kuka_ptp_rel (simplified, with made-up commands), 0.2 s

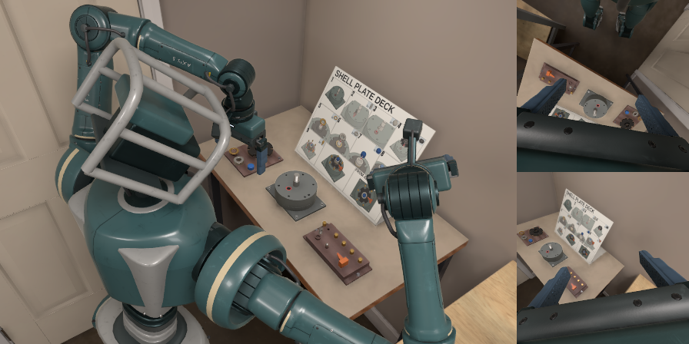R joints 32 81 34 123 -80 93 -4, 350 -359 505, 83 26 -49, 47 -80 38, 110. L joints 157 11 -116 107 -26 73 -111, 289 -1 377, 0 0 -100, 0 100 0, 110. Torso joints 446. Base. Camera -273 -514 1037, 57 46 -68, 63 -78 -1

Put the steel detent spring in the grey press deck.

R: PTP_REL {A1 -0.06, A2 0.12, A3 -0.16, A4 0.08, A5 -0.03, A6 -0.22, A7 0.07}
L: PTP_REL {A1 -1.60, A2 1.02, A3 0.02, A4 0.61, A5 -0.65, A6 -1.22, A7 3.05}
